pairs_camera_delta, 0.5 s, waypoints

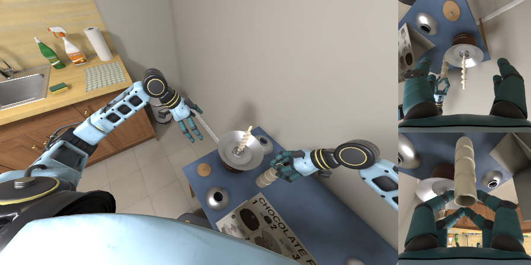R 302 131 518, -42 35 83, -42 74 -53, 31, tips 19 -22 130, 19 25 131, -19 4 129, -19 -5 130. L -11 -31 533, 53 51 68, 1 -80 59, 112, tips 18 66 131, 19 -66 131, -19 -66 131, -19 66 131. Base. Camera 1502, 0 -59 -80

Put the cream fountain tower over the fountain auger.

R: position x=-19 y=-124 z=-123 rotation rx=-0.5 ry=+4.9 rz=+7.6 grip=-15 thumb thumb_x=+0 thumb_y=+31 thumb_z=-16 index index_x=+0 index_y=-48 index_z=-31 middle middle_x=+0 middle_y=-38 middle_z=-36 ring ring_x=+0 ring_y=+38 ring_z=-36 | L: thumb thumb_x=+0 thumb_y=+0 thumb_z=+0 index index_x=+0 index_y=+0 index_z=+0 middle middle_x=+0 middle_y=+0 middle_z=+0 ring ring_x=+0 ring_y=+0 ring_z=+0 | base forward=+0 left=+0 turn_left=+0.0
